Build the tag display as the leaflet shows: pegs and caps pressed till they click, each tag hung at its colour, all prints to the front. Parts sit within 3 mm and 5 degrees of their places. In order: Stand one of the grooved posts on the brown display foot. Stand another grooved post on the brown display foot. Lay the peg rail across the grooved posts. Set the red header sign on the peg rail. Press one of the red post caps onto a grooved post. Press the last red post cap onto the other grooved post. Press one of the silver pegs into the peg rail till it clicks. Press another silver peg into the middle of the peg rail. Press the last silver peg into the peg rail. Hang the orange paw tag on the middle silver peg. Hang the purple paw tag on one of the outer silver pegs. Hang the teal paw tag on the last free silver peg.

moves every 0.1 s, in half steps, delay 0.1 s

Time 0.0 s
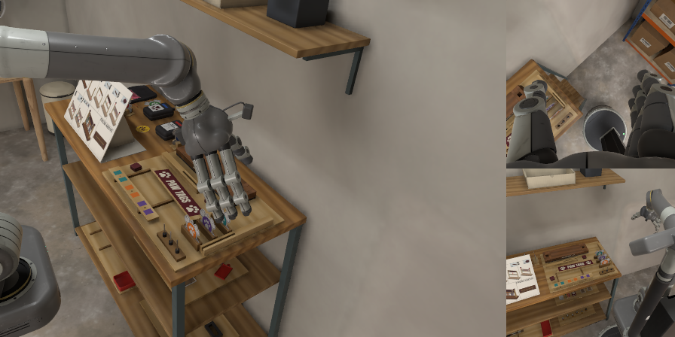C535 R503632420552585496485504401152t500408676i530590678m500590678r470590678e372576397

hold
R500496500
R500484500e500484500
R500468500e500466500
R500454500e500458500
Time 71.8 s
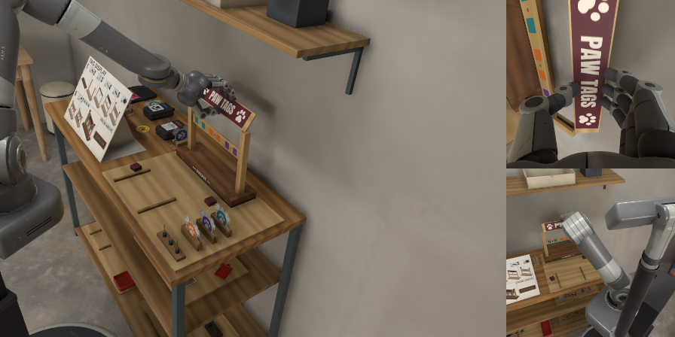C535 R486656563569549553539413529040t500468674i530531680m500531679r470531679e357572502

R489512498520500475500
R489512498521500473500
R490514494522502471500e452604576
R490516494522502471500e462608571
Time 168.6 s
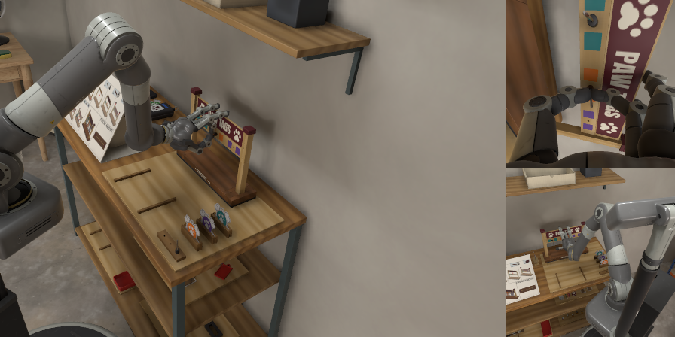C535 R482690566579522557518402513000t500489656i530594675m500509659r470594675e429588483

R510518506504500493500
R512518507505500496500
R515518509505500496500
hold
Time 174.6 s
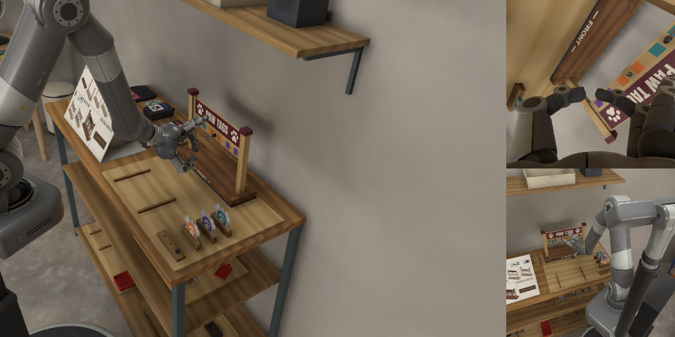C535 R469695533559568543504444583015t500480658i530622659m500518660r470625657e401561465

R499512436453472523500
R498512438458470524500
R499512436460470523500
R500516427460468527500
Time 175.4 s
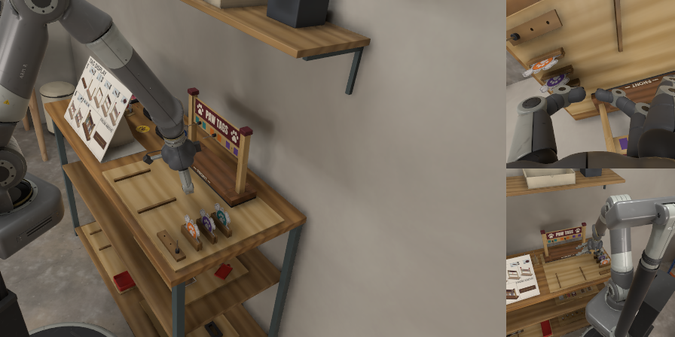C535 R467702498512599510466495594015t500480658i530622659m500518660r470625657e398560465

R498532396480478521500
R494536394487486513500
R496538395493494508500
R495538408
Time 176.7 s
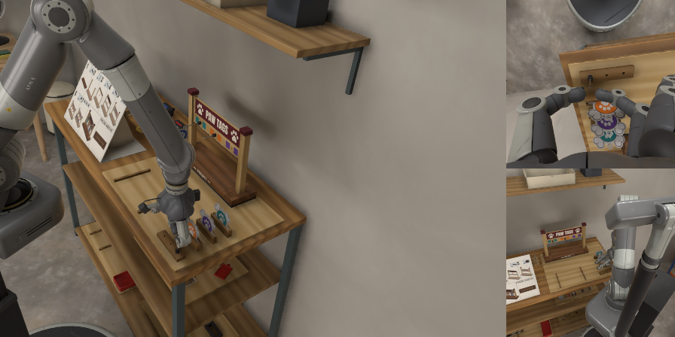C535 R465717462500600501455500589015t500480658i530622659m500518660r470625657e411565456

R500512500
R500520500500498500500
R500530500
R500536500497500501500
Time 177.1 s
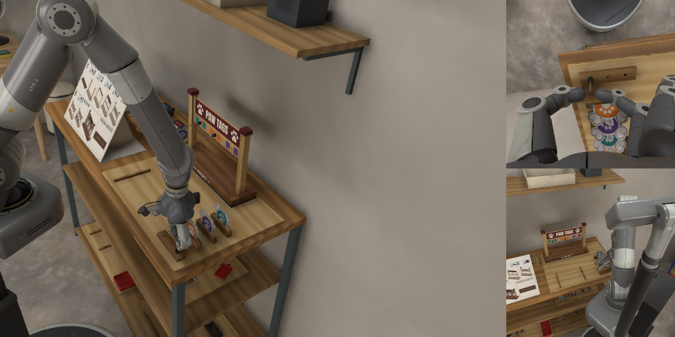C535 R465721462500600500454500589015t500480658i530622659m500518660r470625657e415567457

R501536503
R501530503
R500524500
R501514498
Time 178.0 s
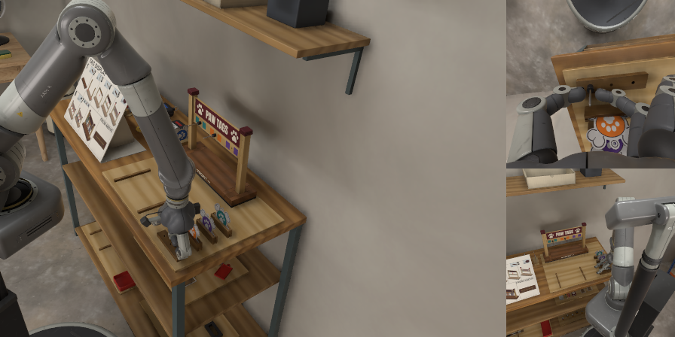C535 R465729462500600499454501589014t500480658i530622659m500517660r470625657e421572459

hold
Rt500504500i500503497m500495500
Rt500504500m500495500
Rm500495500
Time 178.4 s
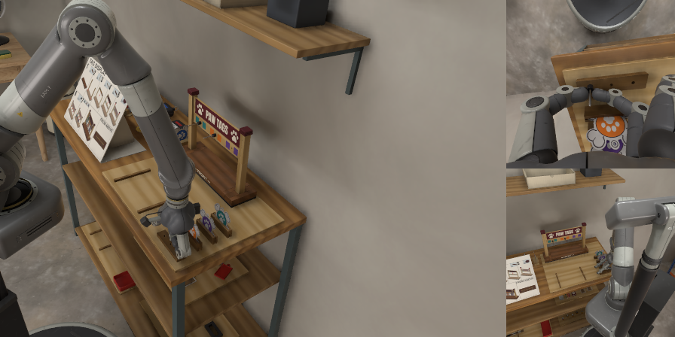C535 R465729462500600499454501589003t500485658i530621660m500511660r470625657e421572459

Rt500504500m500495500
Rt500506496i500503498m500489494r500499501
Rt500515489i500499500m500475481r500496504
Rt500523482i500495504m500465468r500492507
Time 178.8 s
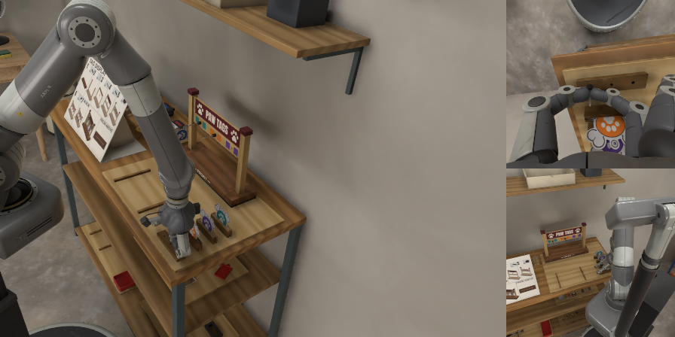C535 R465729462500600499454501589000t500488657i530621660m500508659r470623658e421572459

Ri500492506r500491507
Rt500524483i500492506m500464469r500492506
Ri500492506m500463468r500492506
Ri500492505r500492505
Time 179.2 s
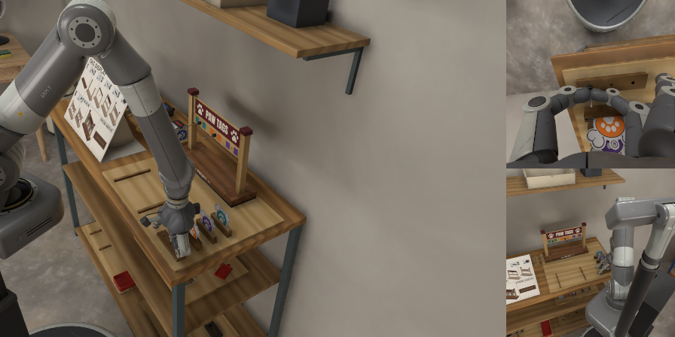C535 R465729462500600499454501589000t500489657i530612667m500509659r470613667e421572459

Ri500492505r500492505
Ri500492505r500494504
Ri500492505r500493504
hold
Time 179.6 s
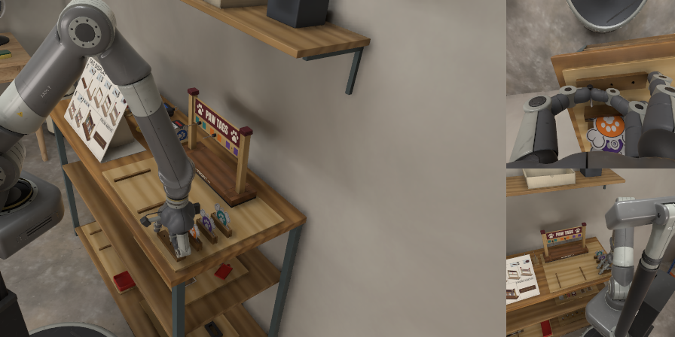C535 R465729462500600499454501589000t500489657i530603673m500509659r470604672e421572459

R498496499i500497501r500498501
R498490499m500463467r500498501
R498476496i500498501r500498501
R496462495i500496502
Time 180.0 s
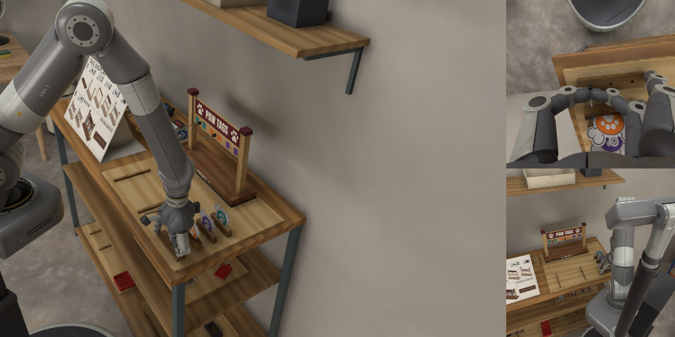C535 R465727462500600499455501589000t500489657i530599674m500509659r470600674e419570458

R493444496
R492430498
R495424501
R498424508
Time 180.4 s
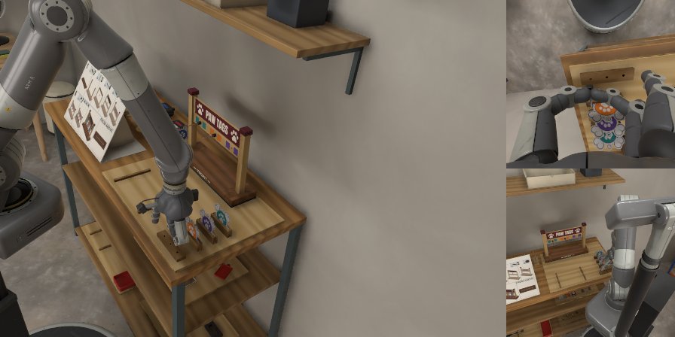C535 R463712461500600500454501589000t500489657i530596676m500509659r470599675e407562455

R506430529
R515438553500500500500
R521452578504504498500
R528464596506508494500
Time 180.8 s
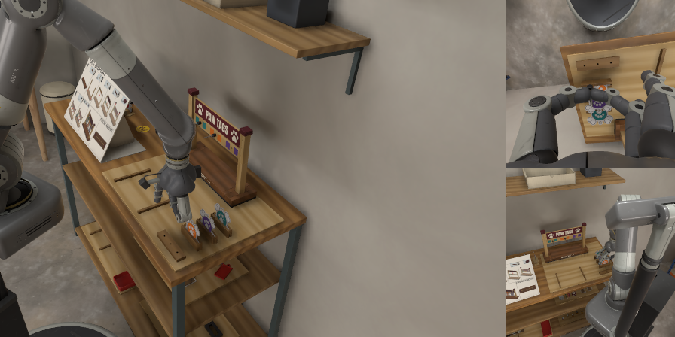C535 R466698472501600501455500590000t500489657i530596676m500509659r470599675e398558456

R531476603513516487500
R530482605522526478500
R526486600531536472500
R522488591539540467500
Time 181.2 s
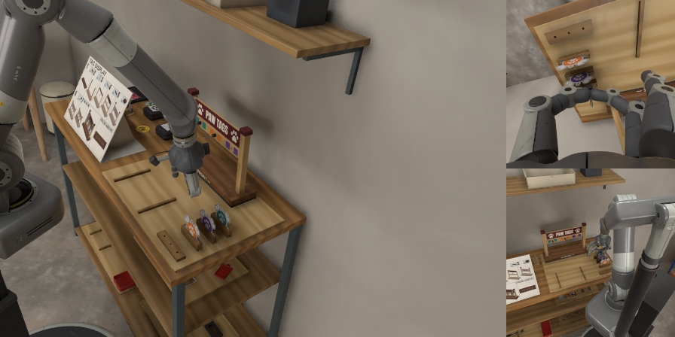C535 R473694495517598513473492596000t500489657i530596676m500509659r470599675e395558459

R519492570538536472500
R514496546531526479500
R513496536525522482500
R510498530520518486500
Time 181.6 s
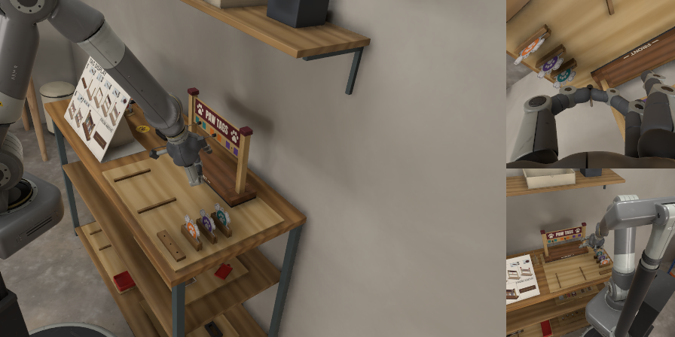C535 R477693508538588529491472596000t500489657i530596676m500509659r470599675e394557457

R505500519517512491500
R504500512514510492500
R505498510511508493500
R505498515511508493500
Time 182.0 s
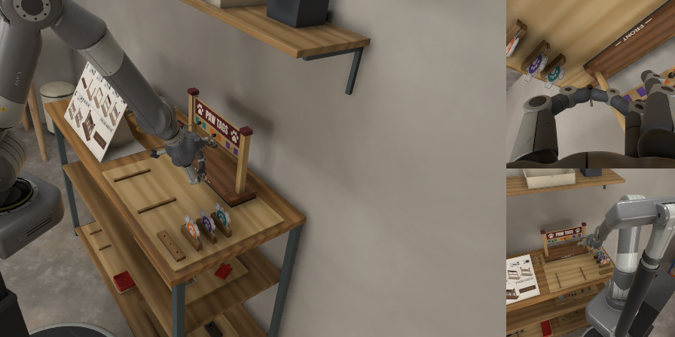C535 R478692511545582534498463593000t500489657i530596676m500509659r470599675e399558450

R504498516513508494500
R508500521519512493500
R512500531528516489500
R513500541537520485500e587552429
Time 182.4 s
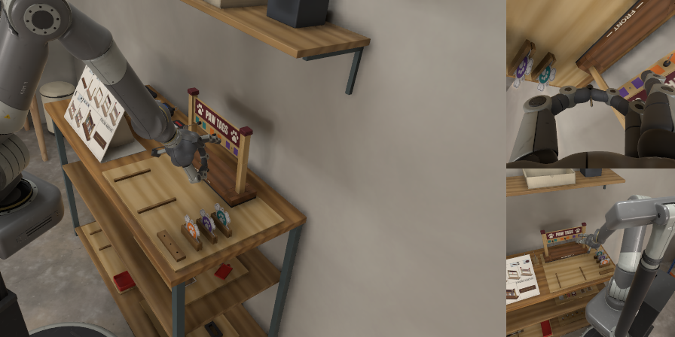C535 R480692517554574540504450587000t500489657i530596676m500509659r470599675e408562441

R513498545544522485500e598566438
R516498547550522483500e601576461
R517502550554520484500e602586487
R517504550559518484500e601594510
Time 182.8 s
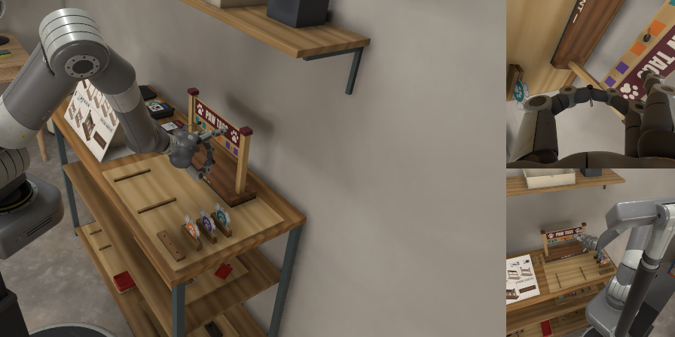C535 R484691527569550552510422562000t500489657i530596676m500509659r470599675e429577432

R517506550561516483500e599606525
R518508548561512483500t500523483i500499500m500463466r500498500e593616535
R518508544559510487500e577612542
R516508535552506487500r500498501e559600545
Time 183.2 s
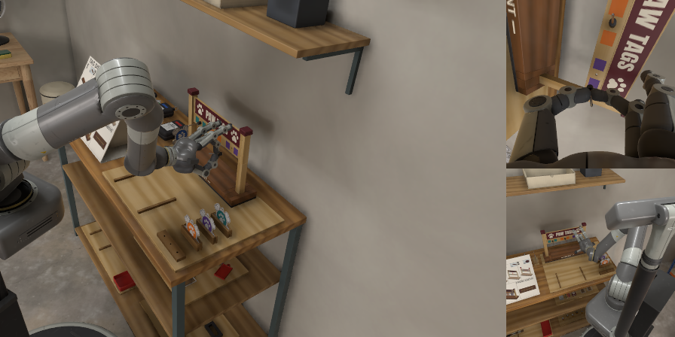C535 R489691537579516560505402520000t500489657i530595676m500509659r470597675e448600439

R509508524538502491500r500497501e542584528
R505506515523502493500
R501504505509500496500
hold
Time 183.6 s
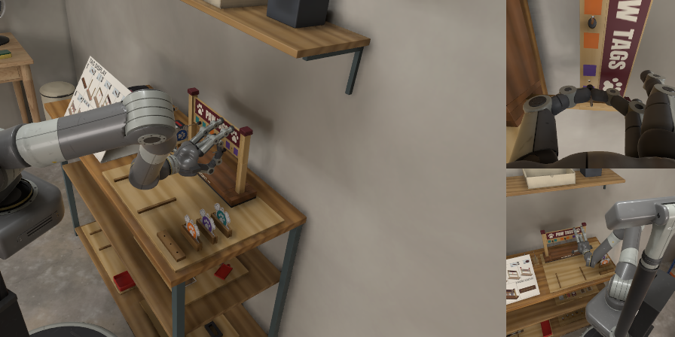C535 R491691540580500560500400500000t500489657i530595676m500509659r470594676e454612442

R499502502500500500500
R499502502
hold
R500500500
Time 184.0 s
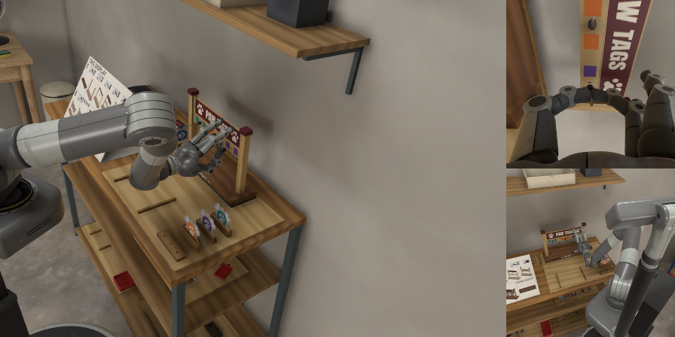C535 R491691541580500560500400500000t500489657i530595676m500509659r470594676e454613442

R503500502497500505500
R509500505491500511500
R513498510488500516500
R514496511486500520500
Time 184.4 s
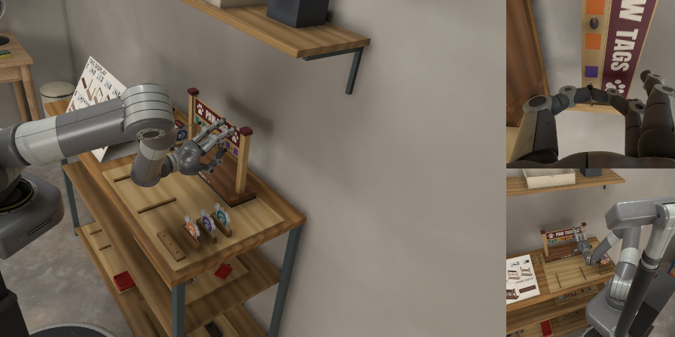C535 R492691542580509560507400505000t500489657i530595676m500509659r470594676e451606444

R515496509487500518500
R514496511490500513500
R514498511493500508500
R514498511
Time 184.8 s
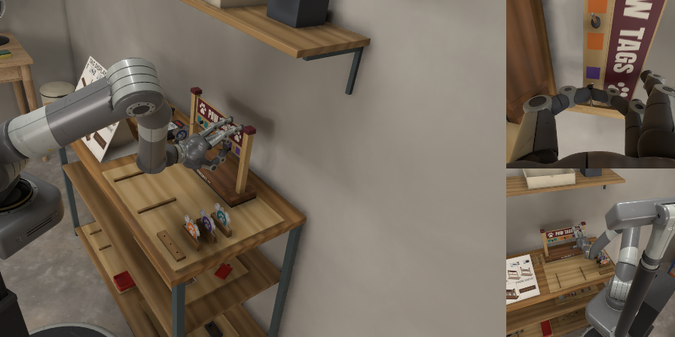C535 R496691544578521559516402512000t500489657i530596676m500509659r470596676e446596446

R512500507
R507498504
R503496502
R505496503
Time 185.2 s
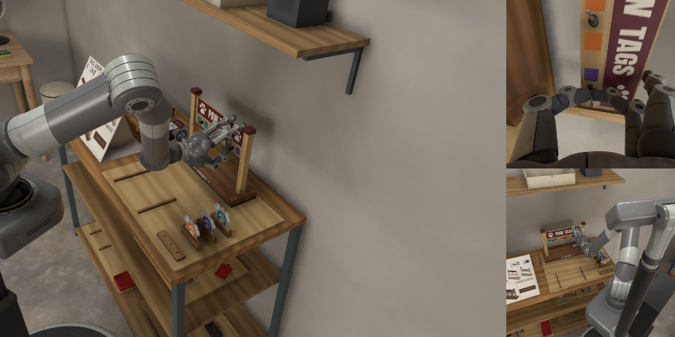C535 R497690545578521559517402513000t500489657i530595676m500509659r470595676e445595447

R505500503498500503500
R505502503496500507500
R505504503494500506500
R503506502495500504500
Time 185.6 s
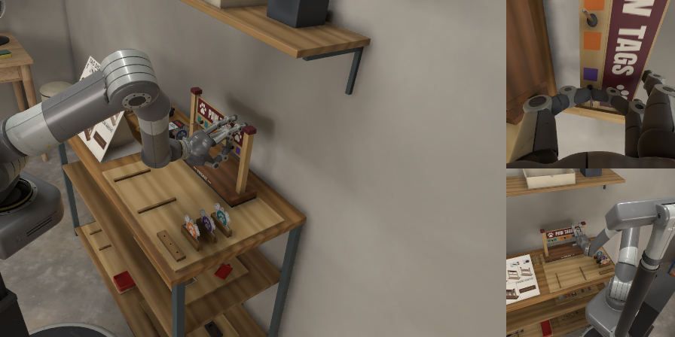C535 R497690545577525558520403515000t500489657i530595676m500509659r470595676e443593447

R503506502498500503500
hold
hold
Rt500522484i500494501r500493501
Ri500489503r500492502
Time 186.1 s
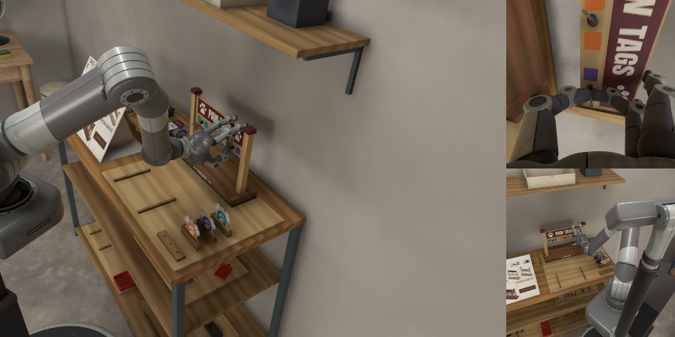C535 R497690545577526558521404516000t500489657i530594676m500509659r470594676e442592447

Ri500473508r500494501
Ri500473508r500496501
Ri500473507
Ri500473507
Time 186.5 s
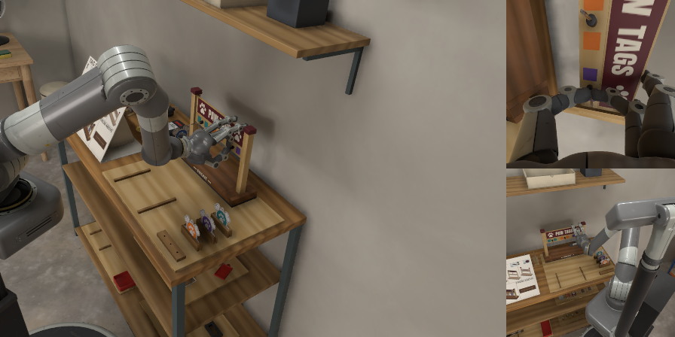C535 R497690545577526558521404516000t500489657i530591677m500509659r470592675e442592447

hold
hold
hold
R503512502499502497500
R503514502502502497500
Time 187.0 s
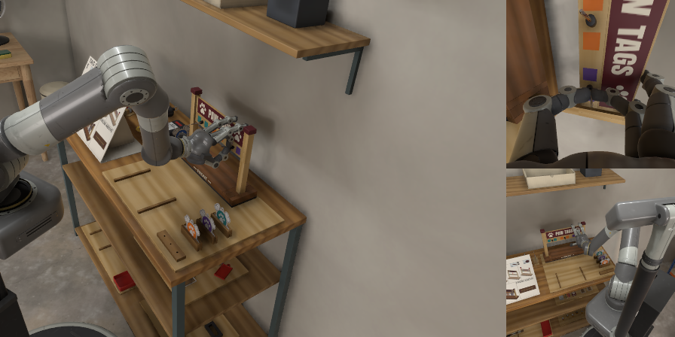C535 R497690545578525558521403515000t500489657i530591677m500509659r470592675e443593447

R505516503503500495500
R507520504505500491500
R509520505503500490500
R510522506502500492500
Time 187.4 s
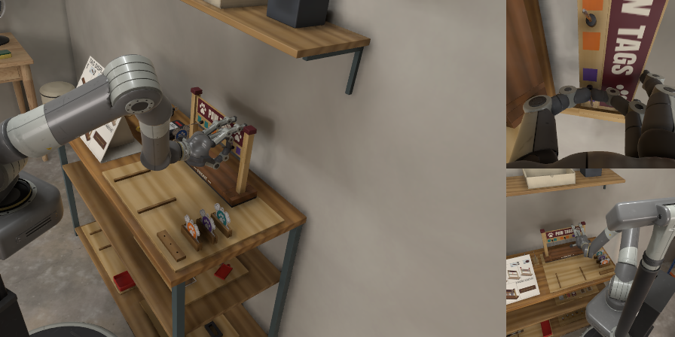C535 R498690546579519558516402511000t500489657i530591677m500509659r470593675e446598447

R512522507504500493500
R512522507503500495500
R514520508500500496500
R514520508500500496500
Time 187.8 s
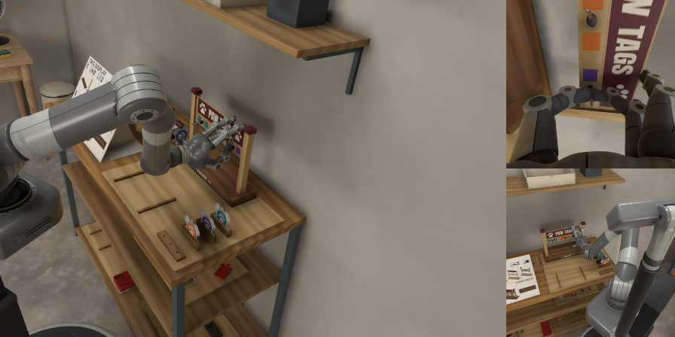C535 R498691546580514559512401508000t500489657i530591677m500509659r470593675e449602447

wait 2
R514520508
hold
R515522509
hold
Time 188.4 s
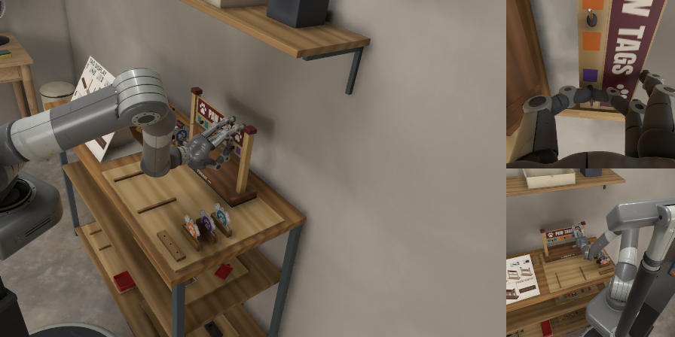C535 R498691546580513559511401507000t500489656i530591677m500509659r470593675e449603447

hold
hold
hold
R514520508497500501500
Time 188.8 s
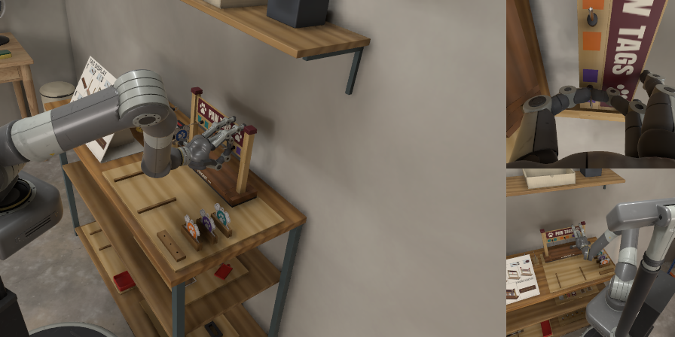C535 R498691546580512559510401506000t500489657i530592677m500509659r470593675e450604447

Rt500509495i500516493m500473481r500525487
R510518506t500512493i500527485m500478487
R509514505498500499500t500520486i500519490m500466474r500514493
R505508503499500497500t500523483i500501499m500462469r500496503e508514495
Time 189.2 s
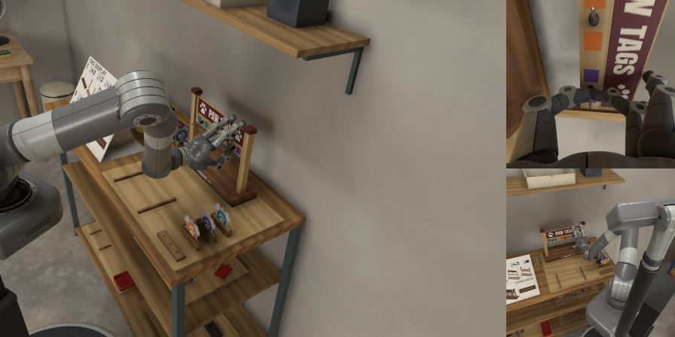C535 R499691546580511559509401506000t500489656i530610668m500510658r470614665e450605447

R502506501502500497500i500492505r500492505
R498504499506500494500i500492505r500492505
R497504498508500491500i500493504m500462468r500492505
R494504494507500488500i500492504r500493504
